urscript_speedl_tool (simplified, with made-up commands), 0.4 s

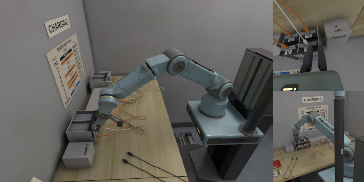R -202 561 539, -38 93 -1, 4 0 -100, 15. Base. Camera 707, -1 54 84, 100 2 0

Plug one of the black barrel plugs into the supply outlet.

speedl(in_tool([0.000, 0.001, 0.000, 0.00, 0.00, 0.00]), a=5)
rq_move(203)
set_base([0.000, 0.022, 0.000])
